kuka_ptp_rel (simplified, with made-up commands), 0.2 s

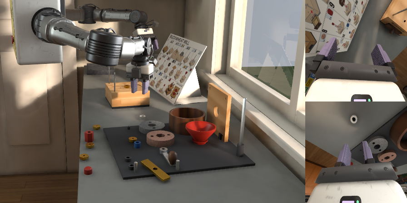R joints 80 78 -92 134 80 -83 7, 352 -338 134, 1 1 -100, 76 -65 0, 33. L joints 84 47 -85 100 98 -65 -24, 562 165 201, 12 -46 -88, -96 -26 0, 94. Torso joints 353. Base. Camera -142 -1784 563, 34 89 -30, 94 -35 2

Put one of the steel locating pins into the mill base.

R: PTP_REL {A1 -0.53, A2 6.08, A3 0.91, A4 -3.10, A5 1.50, A6 0.52, A7 -13.28}
